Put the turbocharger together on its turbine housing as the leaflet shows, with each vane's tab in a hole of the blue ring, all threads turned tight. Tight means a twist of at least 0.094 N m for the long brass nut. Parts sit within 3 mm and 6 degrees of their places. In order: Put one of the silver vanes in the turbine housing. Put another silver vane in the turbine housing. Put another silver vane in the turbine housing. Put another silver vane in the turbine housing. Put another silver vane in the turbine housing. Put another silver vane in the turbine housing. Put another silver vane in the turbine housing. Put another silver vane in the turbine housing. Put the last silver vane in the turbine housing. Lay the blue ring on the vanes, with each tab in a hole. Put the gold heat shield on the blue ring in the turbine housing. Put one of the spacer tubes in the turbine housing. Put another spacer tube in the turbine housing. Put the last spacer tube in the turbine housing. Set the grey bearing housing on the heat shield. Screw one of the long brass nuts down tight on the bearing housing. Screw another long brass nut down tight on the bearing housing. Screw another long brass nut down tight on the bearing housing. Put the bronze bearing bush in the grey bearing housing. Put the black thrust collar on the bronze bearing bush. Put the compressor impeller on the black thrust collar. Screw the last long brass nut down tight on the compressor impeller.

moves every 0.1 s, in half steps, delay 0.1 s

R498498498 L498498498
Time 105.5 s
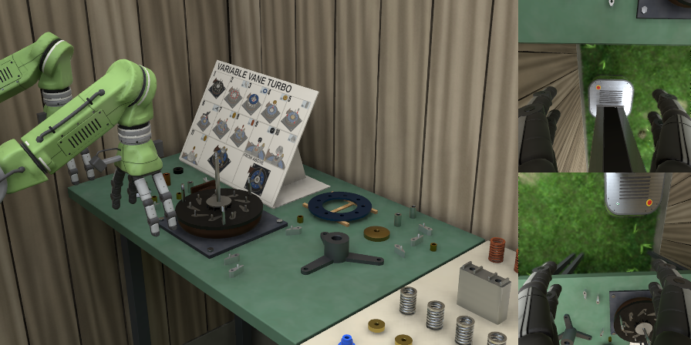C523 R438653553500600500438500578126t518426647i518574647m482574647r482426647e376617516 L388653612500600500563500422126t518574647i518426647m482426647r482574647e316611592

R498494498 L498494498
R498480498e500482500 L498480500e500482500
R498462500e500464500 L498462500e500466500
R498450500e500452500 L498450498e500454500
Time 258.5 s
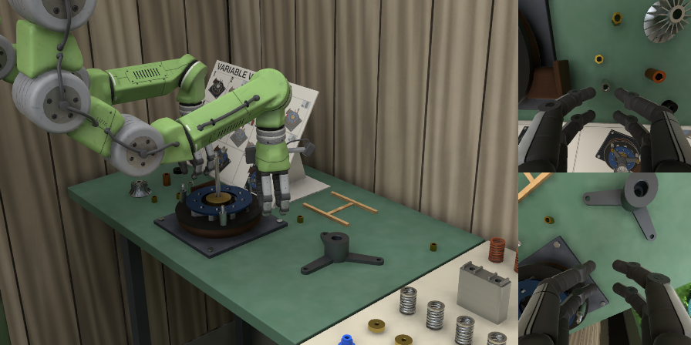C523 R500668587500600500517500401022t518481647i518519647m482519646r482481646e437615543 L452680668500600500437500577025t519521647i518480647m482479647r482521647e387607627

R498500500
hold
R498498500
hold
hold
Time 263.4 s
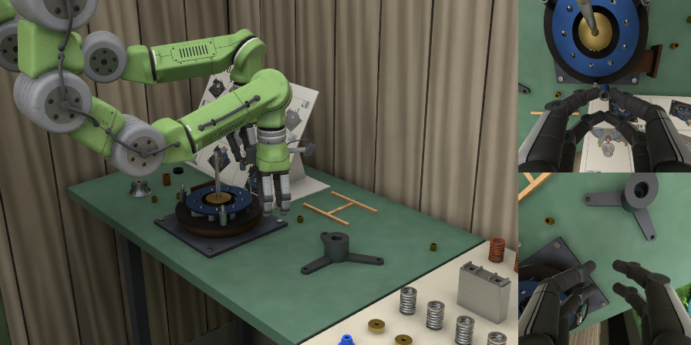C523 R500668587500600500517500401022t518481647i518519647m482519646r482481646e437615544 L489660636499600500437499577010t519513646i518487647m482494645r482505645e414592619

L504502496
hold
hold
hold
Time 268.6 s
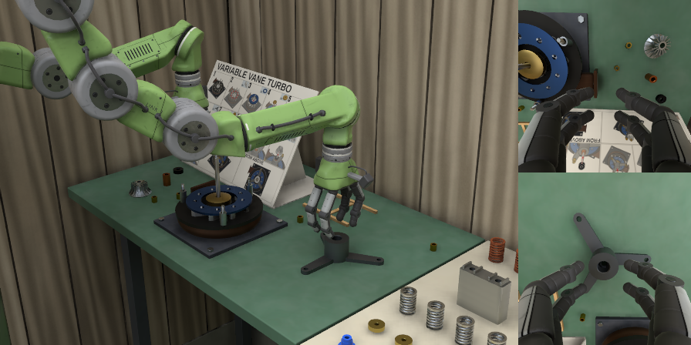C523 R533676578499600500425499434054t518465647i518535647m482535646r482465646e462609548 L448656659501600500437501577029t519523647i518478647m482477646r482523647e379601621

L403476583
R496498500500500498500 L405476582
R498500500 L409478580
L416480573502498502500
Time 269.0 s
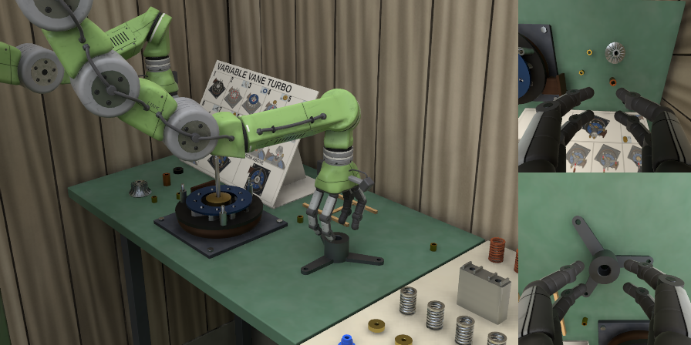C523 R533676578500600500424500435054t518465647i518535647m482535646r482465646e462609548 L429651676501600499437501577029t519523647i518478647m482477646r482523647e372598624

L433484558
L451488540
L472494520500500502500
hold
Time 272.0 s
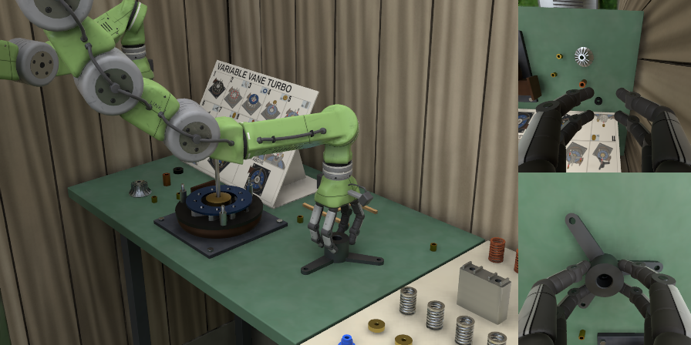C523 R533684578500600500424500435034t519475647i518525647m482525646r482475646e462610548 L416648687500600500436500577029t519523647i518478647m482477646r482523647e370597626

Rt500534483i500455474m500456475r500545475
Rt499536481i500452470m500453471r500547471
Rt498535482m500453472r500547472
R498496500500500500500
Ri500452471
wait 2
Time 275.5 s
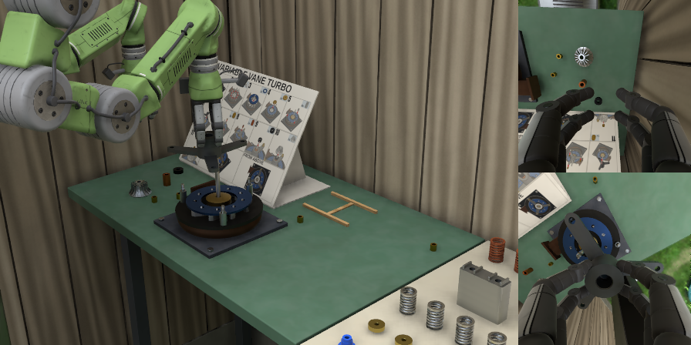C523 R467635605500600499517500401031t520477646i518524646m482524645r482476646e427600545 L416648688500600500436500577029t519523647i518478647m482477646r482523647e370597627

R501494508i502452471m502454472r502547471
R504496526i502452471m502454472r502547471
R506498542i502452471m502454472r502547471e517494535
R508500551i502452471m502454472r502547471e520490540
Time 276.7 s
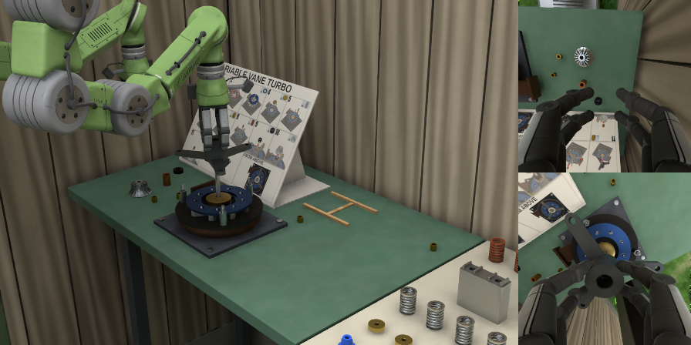C523 R469646618500600500518500402031t519477646i518524646m482524645r482476646e431602554 L416648687500600500436500577029t519523647i518478647m482477646r482523647e370597627

R498568498i503452470m503453472r503547471
R498554496i503452470m503453472r503547471
R498532498i503452471m503453472r503547471
R498510498i503452471m503453472r503547471
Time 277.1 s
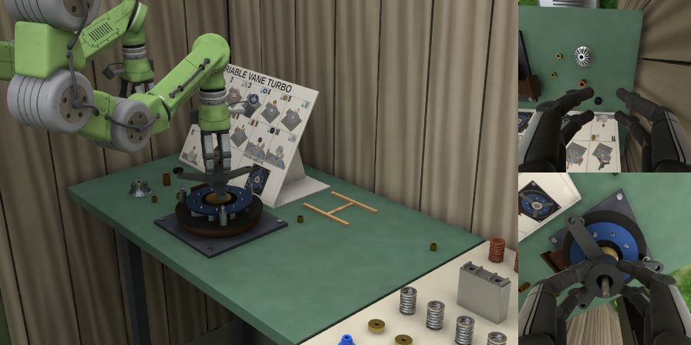C523 R469658618499600500518500402031t519477646i518524646m482524646r482476646e430609553 L417648688500600500436500577029t519523647i518478647m482477646r482523647e370597627

Ri503452471m503453472r503547471
Ri503452470m503453472r503547471
Ri503452470m503453472r503547471
Ri503452471m503453472r503547471
Ri503452471m503453472r503547471
R500494496i503452470m503453472r503547471
Ri503452470m503453472r503547471
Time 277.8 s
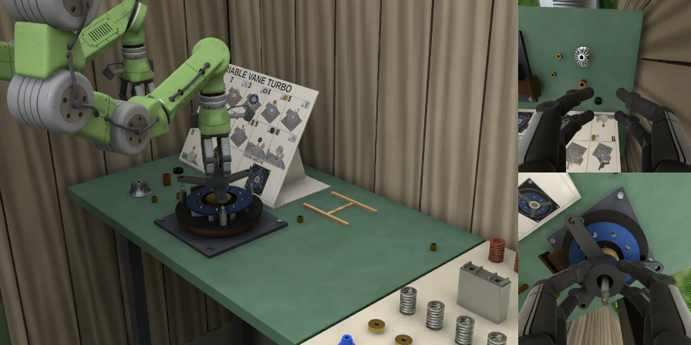C523 R469659618500600500518500402031t519477646i518524646m482524646r482476646e430609553 L416648688500600500436500577029t519523647i518478647m482477646r482523647e370597627

Ri503452470m503453472r503547471
Ri503452470m503453472r503547471
Ri503452470m503453472r503547471
R498494498i503452470m503453472r503547471
R498502498500502500500i503452470m503453472r503547471
R500508498500504500500i503452470m503453472r503547471
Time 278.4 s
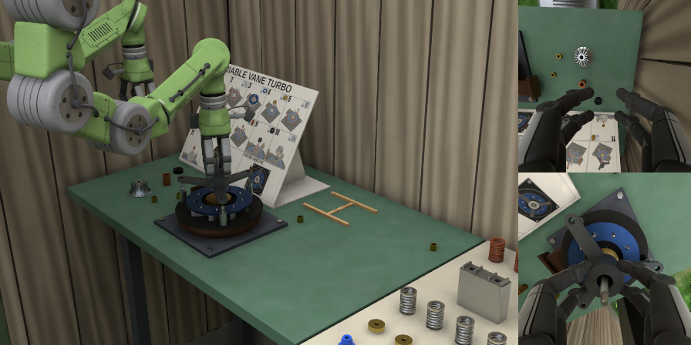C523 R469660618500600500517500401031t519477646i518524646m482524646r482476646e430609552 L416648688500600500436500577029t519523647i518478647m482477646r482523647e370597627

R500514498i503452470m503453472r503547471
R500516496i503452470m503453472r503547471
R498516496i503452470m504453472r503547471
R498512498i504452471m504453472r504547471
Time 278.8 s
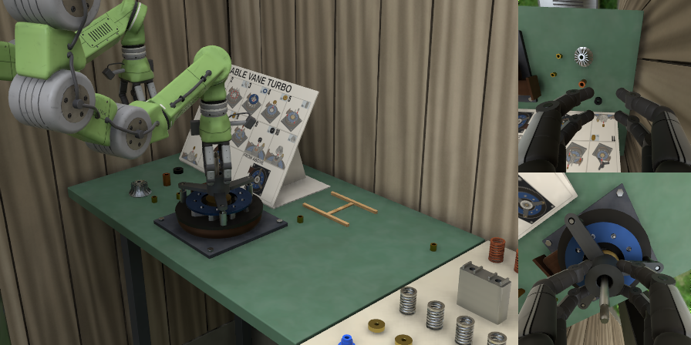C523 R469664618499600500516500401031t519477646i518524646m482524646r482476646e430611552 L416648688500600500436500577029t519523647i518478647m482477646r482523647e370597627

R498504498i504452471m504453472r504547471
Ri504452470m504453471r504547470
Ri504452470m504453471r504547470
Ri504452471m504453472r504547471
Ri504452471m504453472r504547471
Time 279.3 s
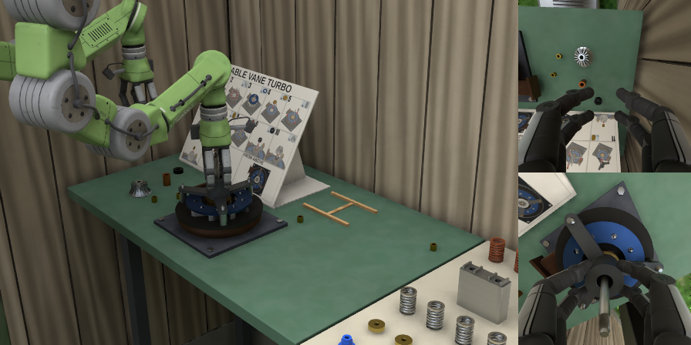C523 R469666618500600500516500401031t519477646i518524646m482524645r482476646e430611552 L416648688500600500436500577029t519523647i518478647m482477646r482523647e370597627

Ri504452471m504453472r504547471
Ri504452471m504453472r504547471
R500496496i504452470m504453471r504547470
Ri504452470m504453471r504547470
Ri504452471m504453472r504547471
Ri504452471m504453472r504547471
Ri504452471m504453472r504547471
R498500498t499518494i503473489m503473490r503527489
Rt500499500i500499500m500499500r500501500
Ri500501500m500501500r500499500
Rt500499500i500501500m500501500r500499500
Rt499499500i500501500m500501500r500499500
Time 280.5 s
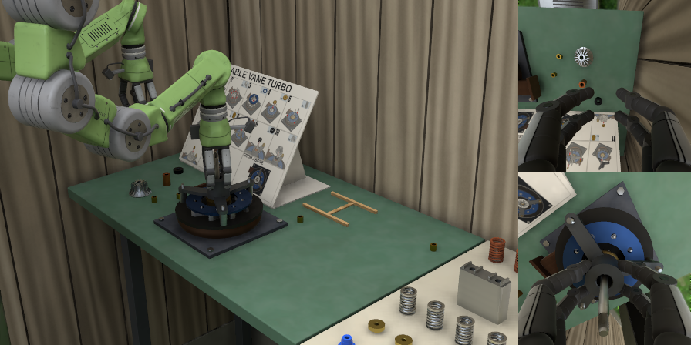C523 R469665618500600500516500401036t520474646i518527646m482526646r482473646e430611552 L416648687500600500436500577029t519523647i518478647m482477646r482523647e370597627

Rt499498500i500501500m500501500r500499500
Rt499494500i500505500m500505500r500495500
Rt499493500i500506500m500506500r500494500
Rt499495500r500496500
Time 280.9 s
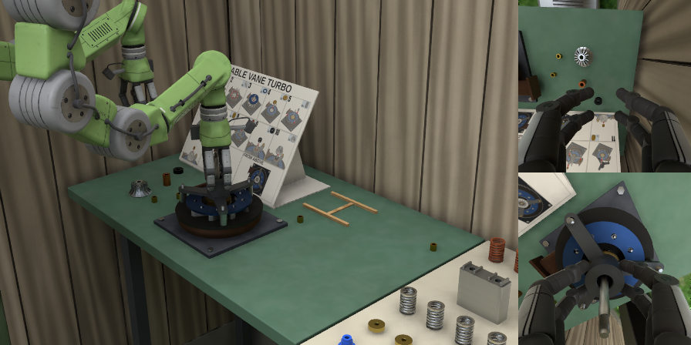C523 R469666618500600500516500401044t519470646i518530647m482530646r482470646e430612552 L416648688500600500436500577029t519523647i518478647m482477646r482523647e370597627

Rt500499500i500502500m500502500
hold
hold
R500476498
R492456497
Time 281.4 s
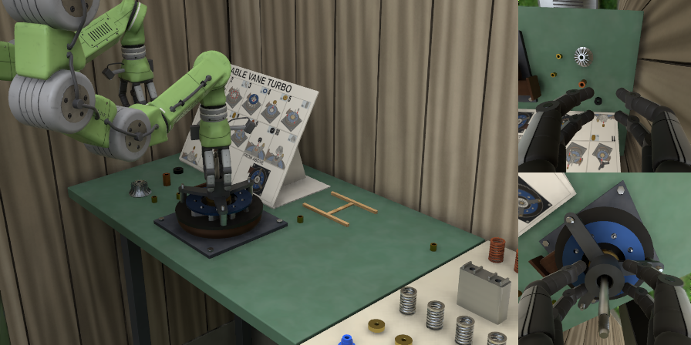C523 R469666618500600500516500401049t519468646i518533646m482533646r482468646e430611552 L416648688500600500436500577029t519523647i518478647m482477646r482523647e370597627

R461452493500498500500
R423466493500492500500
R401482515500466500500
R397494541500438500500
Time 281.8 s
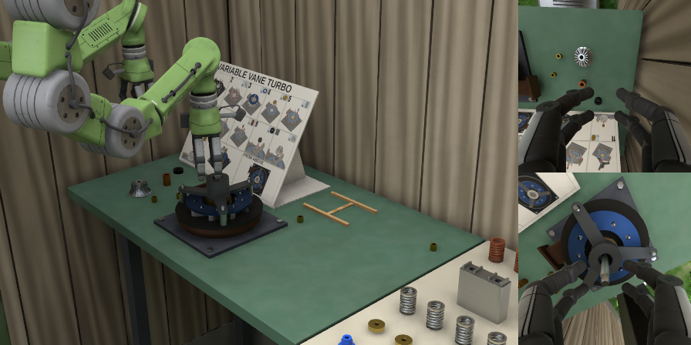C523 R459657618500600500520500402049t519468646i518533646m482533646r482468646e425610549 L416648688500600500436500577029t519523647i518478647m482477646r482523647e370597627

R405498564498418500500
R416500575500412502500 L500500500
R422508577500408502500
R426520575502410502500
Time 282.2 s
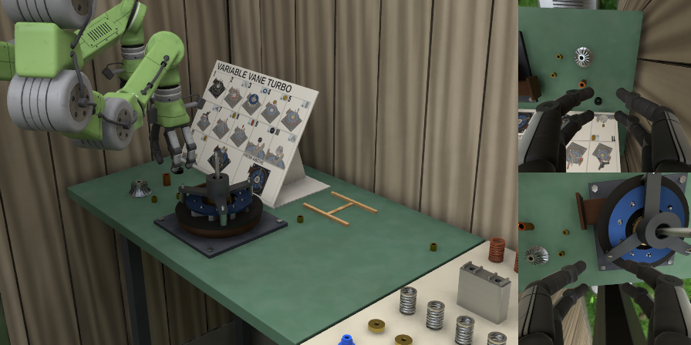C523 R440657631500600499570499429049t519468646i518533646m482533646r482468646e422606559 L416648688500600500436500577029t519523647i518478647m482477646r482523647e370597627

R434544568502416502500
R443570557502428502500
R459588540502450500500
R476592524504470500500
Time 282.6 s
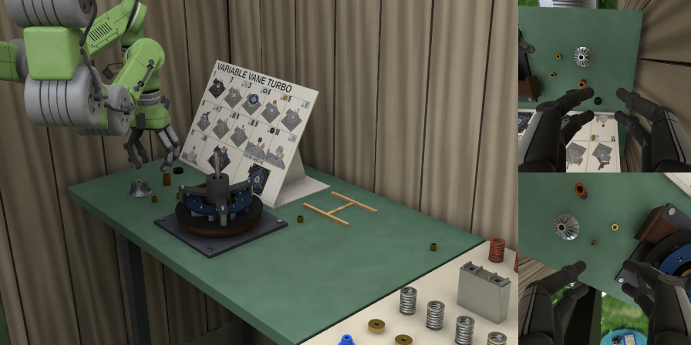C523 R428668645500600498597499477049t519468646i518533646m482533646r482468646e420606569 L416648688500600500436500577029t519523647i518478647m482477646r482523647e370597627

R491580509504486502500
R498558500
R502530498
hold
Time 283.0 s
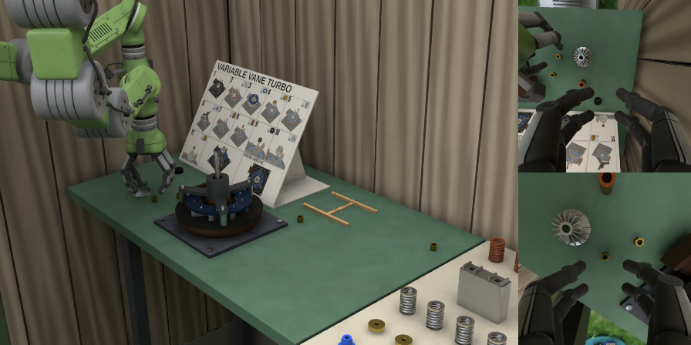C523 R426683647500600499599500486049t519468646i518533646m482533646r482468646e419609571 L416648688500600500436500577029t519523647i518478647m482477646r482523647e370597627

hold
hold
R500514498t500505500i500495500m500495500r500505500
R500528498t500511500i500489500m500489500r500511500
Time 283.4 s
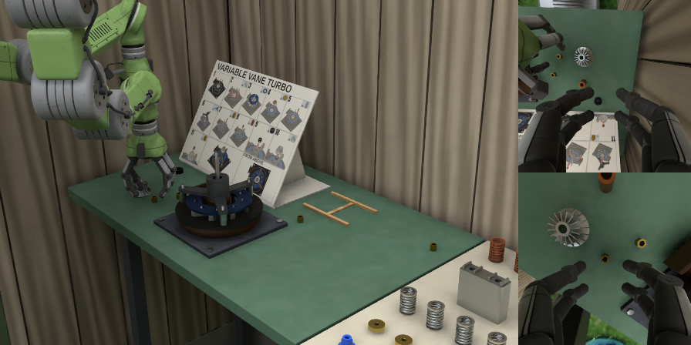C523 R426683647500600500599500486049t519468646i518533646m482533646r482468646e419609571 L416648688500600500436500577029t519523647i518478647m482477646r482523647e370597627

R500534498t500511500i500488500m500489500r500511500
R502528498t500501500i500498500m500499500r500501500
R500516498t500509497i500486496m500486496r500514496
Rt500502500i500498500m500498500r500502500
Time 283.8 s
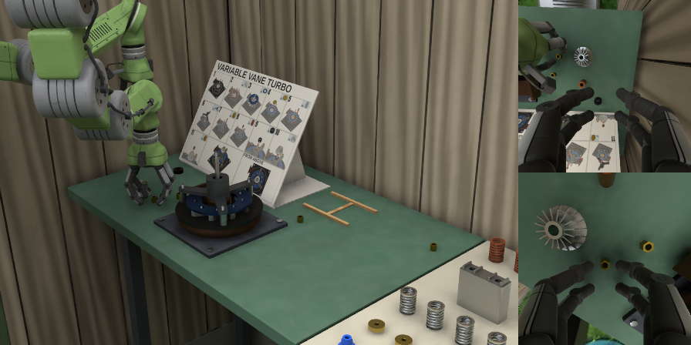C523 R426690647500600500599500486031t519477646i518523646m482524646r482476646e420610572 L416648688500600500436500577029t519523647i518478647m482477646r482523647e370597627

Rt500503501i500497501m500497501r500503501
Rt500504499i500492498m500493498r500507498
Rt500500501i500499501m500500501r500500501
Rt500503501i500497501m500497501r500503501
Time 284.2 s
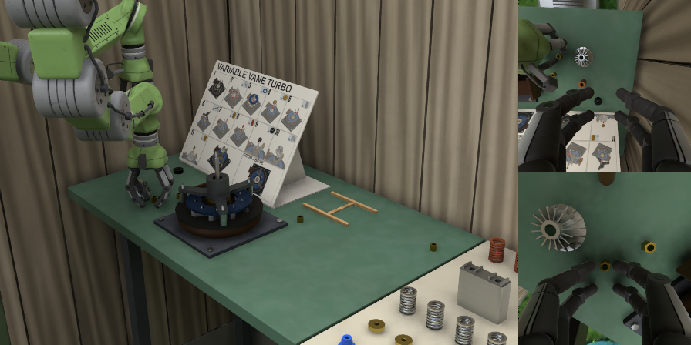C523 R426690647500600500599500486016t519483645i518515645m482516645r482485645e419610572 L416648688500600500436500577029t519523647i518478647m482477646r482523647e370597627

Ri500499502m500499502r500501502
Rt500505500i500496500m500496500r500504500
Rt500506500i500495500m500495500r500505500
Rt500505498i500493497m500494498r500506498
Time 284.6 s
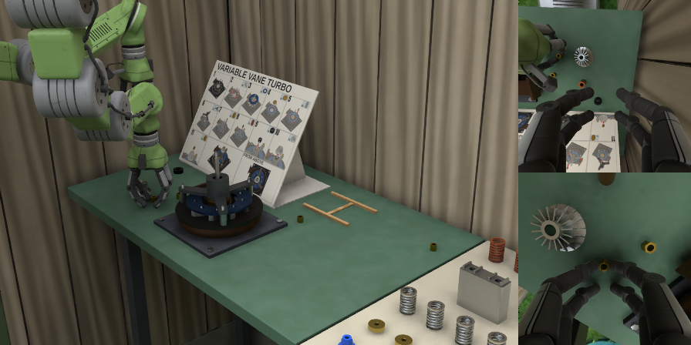C523 R426690647500600500599500486012t519486647i518513647m482514646r482486646e419610572 L416648688500600500436500577029t519523647i518478647m482477646r482523647e370597627

Rt500516492i500475487m500477488r500523488
Rt500526484i500462475m500465477r500535477
Rm500471480r500529480
Rt500525486i500464477m500472482r500528482
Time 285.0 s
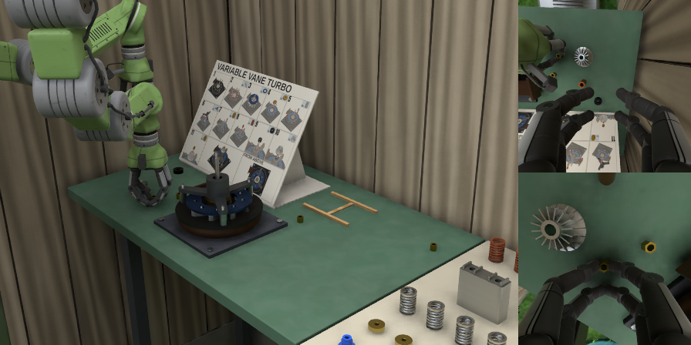C523 R426690647500600500599500486007t519489646i518511646m482505643r482495643e419610572 L416648688500600500436500577029t519523647i518478647m482477646r482523647e370597627

hold
Ri500463476
hold
R500494496
R502472496
R505446492500498500500
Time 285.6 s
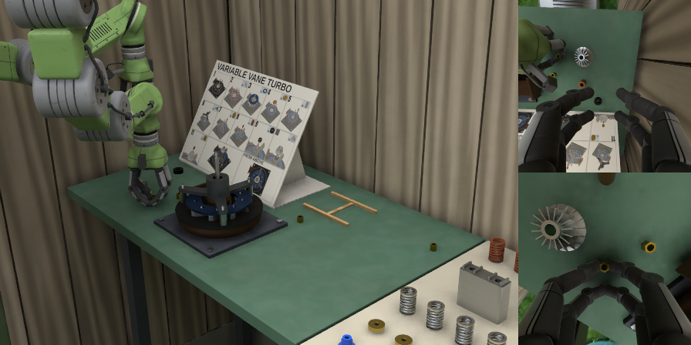C523 R426690647500600500599500486006t519489645i518511646m482505643r482495643e419610571 L416648688500600500436500577029t519523647i518478647m482477646r482523647e370597627

R518420476500494500500
R532410453500492500500
R548412430500488500500
R561424414498484500500
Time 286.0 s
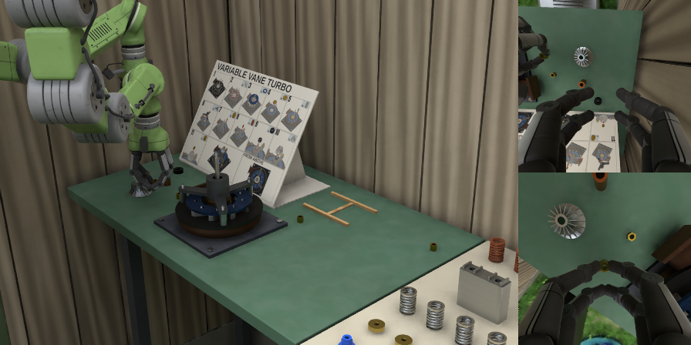C523 R430673641500600501600500490006t519489645i518511646m482505643r482495643e421609561 L416648688500600500436500577029t519523647i518478647m482477646r482523647e370597627

R564438408498482498500
R563452412498484498500
R548478432496488500500
R532500455496492500500
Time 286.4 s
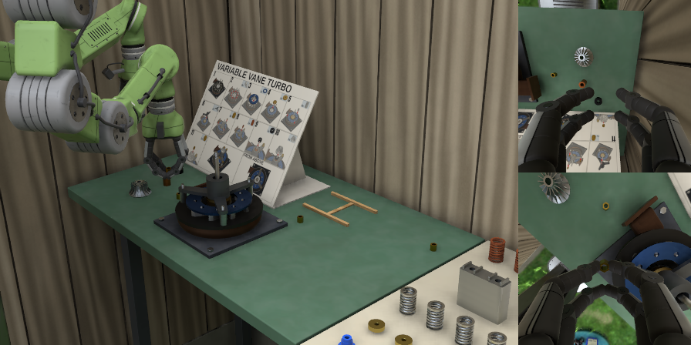C523 R443662623500600502600500502006t519489645i518511646m482505643r482495643e422608548 L416648687500600500436500577029t519523647i518478647m482477646r482523647e370597627

R516508479
R505504492498498498500
hold
R498498498
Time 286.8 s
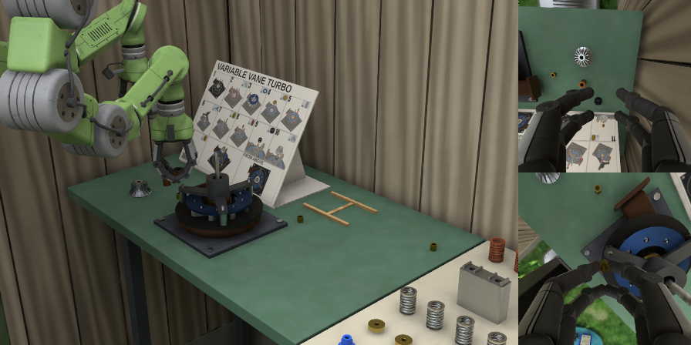C523 R446663619500600500600500505006t519489645i518511646m482505643r482495643e422608546 L416648688500600500436500577029t519523647i518478647m482477646r482523647e370597627

R500500498
R506510503
R513520507
R513520509
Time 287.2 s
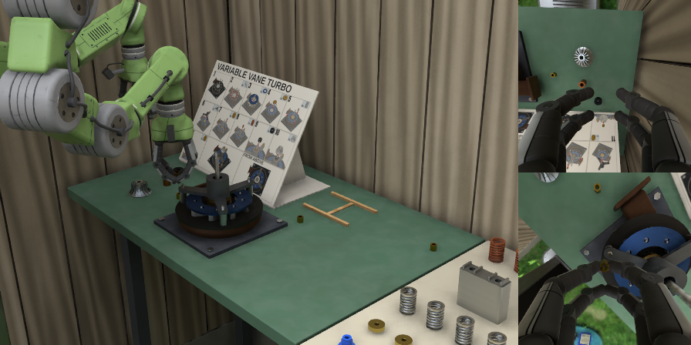C523 R447664620500600500600500505006t519489645i518511646m482505643r482495643e422608548 L416648687500600500436500577029t519523647i518478647m482477646r482523647e370597627

R506518505
R502514502
R500512496
R500506496
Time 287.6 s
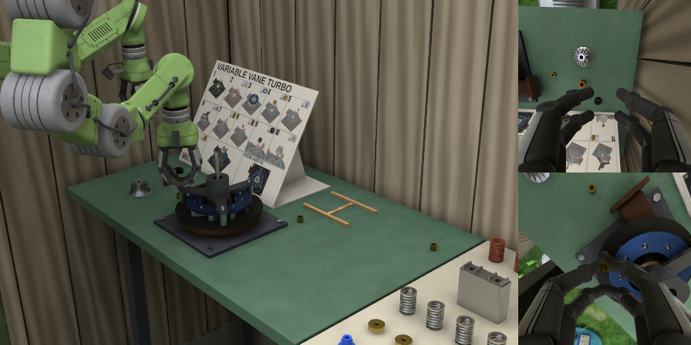C523 R448668621500600500600500505006t519489645i518511646m482505643r482495643e423609548 L416648688500600500436500577029t519523647i518478647m482477646r482523647e370597627

R498504498
R498504498
hold
hold
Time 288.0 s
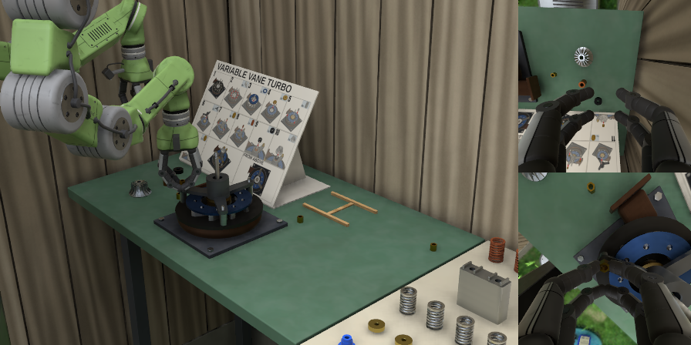C523 R448669621500600500600500504006t519489645i518511646m482505643r482495643e423610548 L416648687500600500436500577029t519523647i518478647m482477646r482523647e370597627

R492502499500548500500
R484502499500596500500
R480502504500620500500
R483502508500622502500
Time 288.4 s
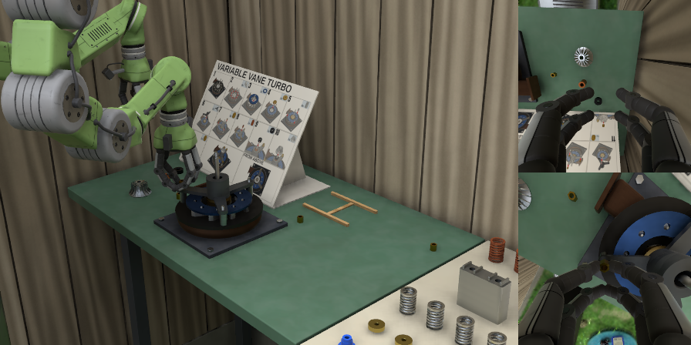C523 R446669622501600500588500453006t519489645i518511646m482505643r482495643e422612548 L416648687500600500436500577029t519523647i518478647m482477646r482523647e370597627

R485502511500622502500
R489502513500622500500
R491502515500624500500
R495502516500624502500
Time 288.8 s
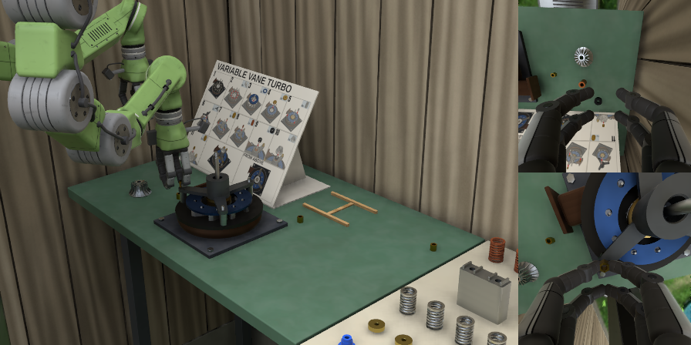C523 R444669625501600500521500402006t519489645i518511646m482505643r482495643e422614551 L416648687500600500436500577029t519523647i518478647m482477646r482523647e370597627

R501502516500622502500
R503502516500622500500
R507502513500622500500
R511502511500624502500
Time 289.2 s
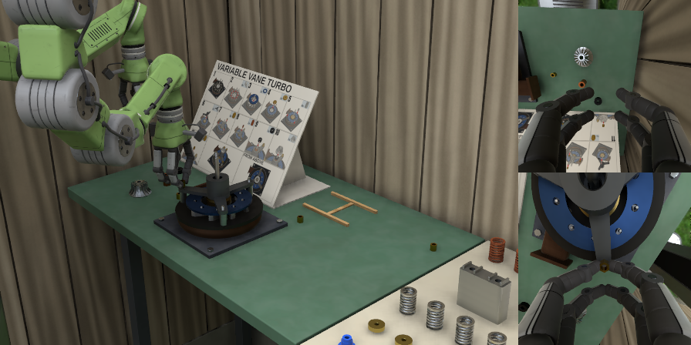C523 R445669629500600500439500421006t519489645i518511646m482505643r482495643e423616555 L416648688500600500436500577029t519523647i518478647m482477646r482523647e370597627

R515502507502624502500
R516502505500622500500
R518502500500622500500
R518502496500624500500
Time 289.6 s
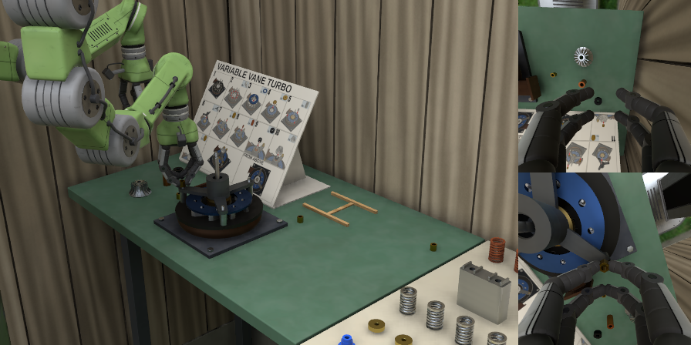C523 R448669630500600500400500495006t519489645i518511646m482505643r482495643e425617557 L416648688500600500436500577029t519523647i518478647m482477646r482523647e370597627

R517502492500624500500
R515502489500622500500
R513502485502622500500e503502492
R510502481502624500500
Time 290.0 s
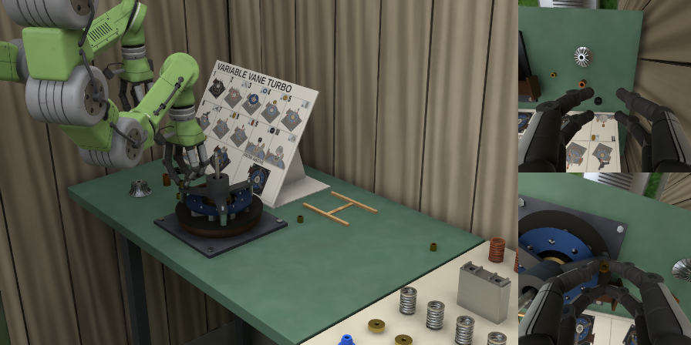C523 R452669629500600500432500573006t519489645i518511646m482505643r482495643e426618557 L416648688500600500436500577029t519523647i518478647m482477646r482523647e370597627

R506502479500624500500
R504502478500622502500
R500502478500622500500
R494502478500622500500
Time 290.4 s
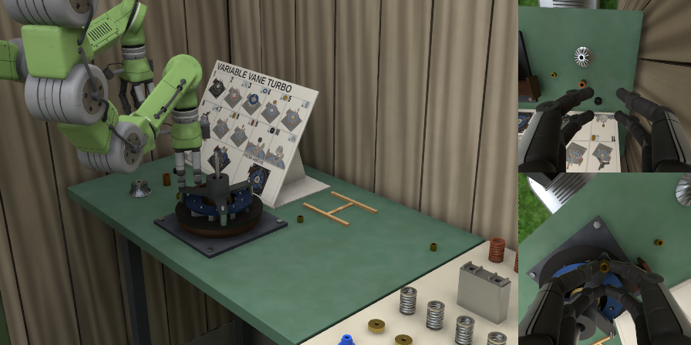C523 R453669625500600500513500599006t519489645i518511646m482505643r482495643e426620554 L416648688500600500436500577029t519523647i518478647m482477646r482523647e370597627

R490502479500624500500
R488502481500616500500
R491502489500574500500
R496502494500530500500
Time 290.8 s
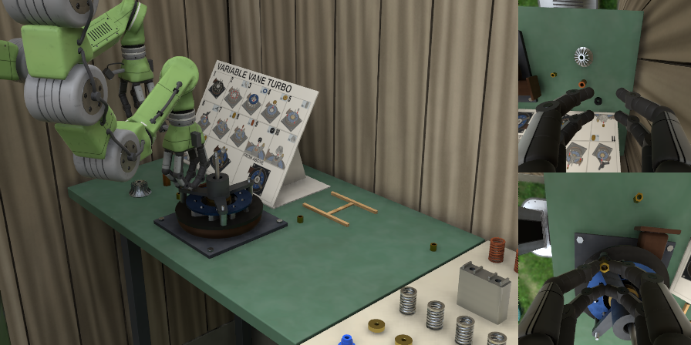C523 R451669622500600501576499564006t519489645i518511646m482505643r482495643e424622551 L416648688500600500436500577029t519523647i518478647m482477646r482523647e370597627

hold
hold
R500502498498496500500t500519491i500471484m500478487r500522487
R500502498498486500500t500507498i500489496m500492497r500508497
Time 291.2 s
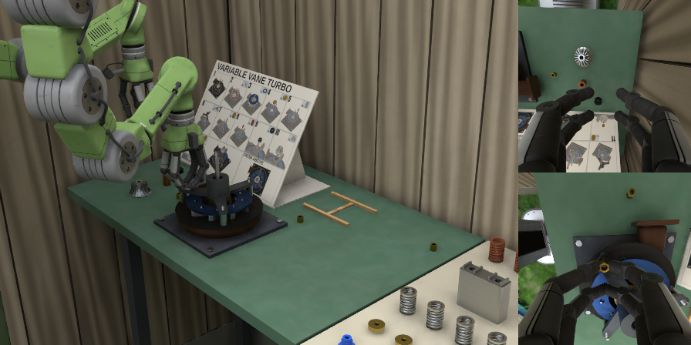C523 R451669622500600500578500563006t519489645i518511646m482505643r482495643e424622551 L416648687500600500436500577029t519523647i518478647m482477646r482523647e370597627

R504502504500446500500t500499500i500500501m500501500r500499500
R507502509500404500500i500501500
R507502513500382500500t500498499i500501499m500501499r500499499
R503498516500378500500t500498500i500501499m500502500r500498500
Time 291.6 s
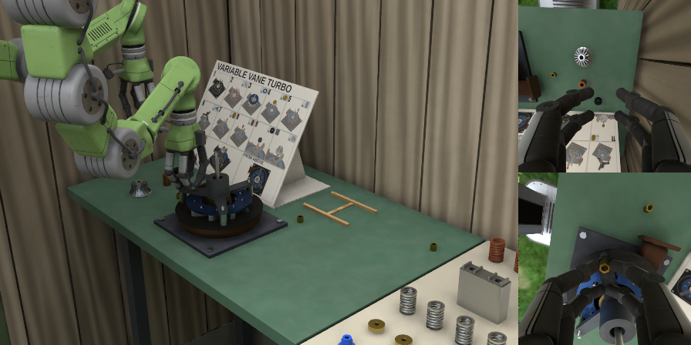C523 R452670624500600500532500595012t519487646i518514647m482507643r482493643e425621553 L416648688500600500436500577029t519523647i518478647m482477646r482523647e370597627

R499498516500378498500t500497500i500501499m500502500r500498500
R495498514500378498500
R493496515500378500500i500501500m500502500r500498500
R489496513500378500500i500502501m500505502r500495502
